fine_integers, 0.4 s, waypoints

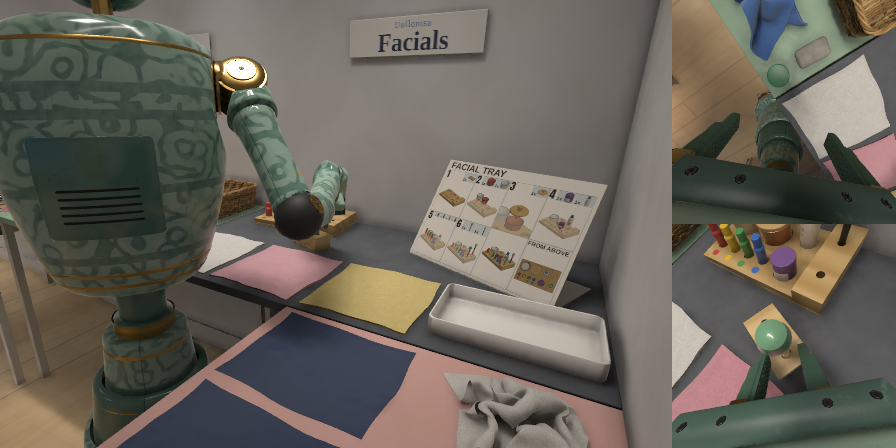R 239 -449 80, 62 1 -79, 2 -100 1, 36. L 343 59 228, 0 0 -100, 0 -100 0, 110. Base. Camera -855 -192 448, 91 -26 -31, -27 -96 1
23886,-44880,7953,-29679,-317,-10252,3628,34332,5933,22758,-31411,-14,7,11000,0,0,0

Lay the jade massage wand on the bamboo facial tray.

25358,-45003,7541,-29668,-331,-10365,3628,34350,5939,22750,-31411,-14,6,11000,-3,-18,0
